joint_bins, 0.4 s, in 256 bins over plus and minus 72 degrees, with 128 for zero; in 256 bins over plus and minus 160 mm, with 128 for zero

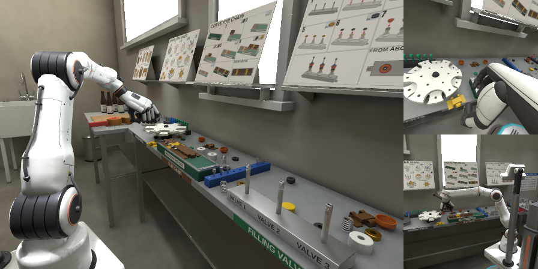R joints -49 18 79 -68 90 91, 597 382 129, 28 21 -94, 60 -80 0, 28, tips 23 32 155, 23 101 157, 9 62 106, -14 57 94, -30 55 85. Torso joints 267. Base. Camera -39 -573 364, 72 64 -25, 67 -75 1

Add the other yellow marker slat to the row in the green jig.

127 132 127 125 130 137 52 128 128 128 128 128 128 128 128 128 128 128 128 128 128 128 128 128 128 128
